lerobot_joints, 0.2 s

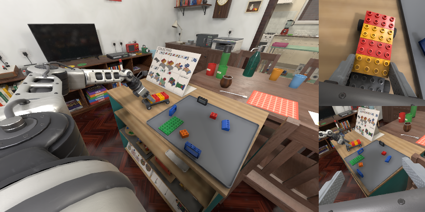R joints 65 68 -15 136 -74 65 13, 338 -137 381, 51 77 -38, 85 -53 4, 110. L joints 85 86 -101 78 -65 41 -36, 486 538 53, 60 -17 -78, -27 -96 0, 62. Torso joints 323. Base. Head 46 36. Camera 98 60 432, 56 58 -58, 72 -70 0
{"right_j1.pos": 64.9, "right_j2.pos": 67.5, "right_j3.pos": -15.5, "right_j4.pos": 135.8, "right_j5.pos": -73.5, "right_j6.pos": 65.4, "right_j7.pos": 12.6, "right_grip.pos": 100, "left_j1.pos": 85.3, "left_j2.pos": 85.7, "left_j3.pos": -100.9, "left_j4.pos": 78.2, "left_j5.pos": -64.8, "left_j6.pos": 41.1, "left_j7.pos": -36.1, "left_grip.pos": 57, "t1.pos": 322.9, "forward.pos": 0.0, "left.pos": 0.0, "turn_left.pos": 0.0, "pan.pos": 45.9, "tilt.pos": 36.0}

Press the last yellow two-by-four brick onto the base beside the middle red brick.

{"right_j1.pos": 66.1, "right_j2.pos": 66.7, "right_j3.pos": -16.4, "right_j4.pos": 135.4, "right_j5.pos": -74.0, "right_j6.pos": 66.1, "right_j7.pos": 13.1, "right_grip.pos": 100, "left_j1.pos": 84.6, "left_j2.pos": 85.4, "left_j3.pos": -101.3, "left_j4.pos": 77.6, "left_j5.pos": -64.2, "left_j6.pos": 41.8, "left_j7.pos": -37.2, "left_grip.pos": 47, "t1.pos": 321.5, "forward.pos": 0.0, "left.pos": 0.0, "turn_left.pos": 0.0, "pan.pos": 45.9, "tilt.pos": 36.0}
